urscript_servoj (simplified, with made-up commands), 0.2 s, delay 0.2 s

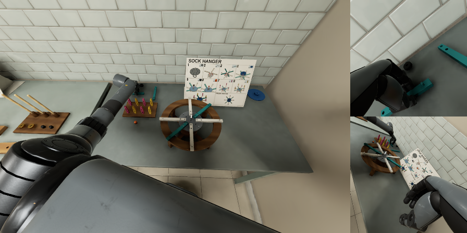R joints 62 129 -60 117 147 -62 -54, 422 -417 1157, 1 0 -100, 62 79 0, 23, tips 17 27 124, 25 66 125, 6 67 125, -13 40 67. L joints 22 40 -9 62 29 -46 21, 650 533 821, 5 1 -100, -93 -35 -5, 11, tips 17 -31 124, 25 -59 125, 6 -59 125, -13 -40 61. Torso joints 700. Base. Camera 119 25 1445, 55 20 -81, 35 -94 0
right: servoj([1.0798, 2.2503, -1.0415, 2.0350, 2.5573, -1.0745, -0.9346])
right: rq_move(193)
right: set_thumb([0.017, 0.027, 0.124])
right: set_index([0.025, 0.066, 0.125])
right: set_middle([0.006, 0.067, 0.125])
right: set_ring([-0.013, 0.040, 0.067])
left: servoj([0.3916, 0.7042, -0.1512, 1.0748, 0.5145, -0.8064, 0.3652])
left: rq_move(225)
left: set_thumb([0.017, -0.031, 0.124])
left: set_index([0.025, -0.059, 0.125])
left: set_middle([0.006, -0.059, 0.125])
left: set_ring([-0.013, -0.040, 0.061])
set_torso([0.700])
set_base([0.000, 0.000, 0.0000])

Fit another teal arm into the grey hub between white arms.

left: servoj([0.3186, 0.7744, -0.0849, 1.3767, 0.5354, -1.0202, 0.4053])
left: rq_move(255)
left: set_thumb([0.018, -0.043, 0.121])
left: set_index([0.024, -0.051, 0.123])
left: set_middle([0.006, -0.054, 0.123])
left: set_ring([-0.013, -0.040, 0.059])
set_base([0.000, 0.000, 0.0005])
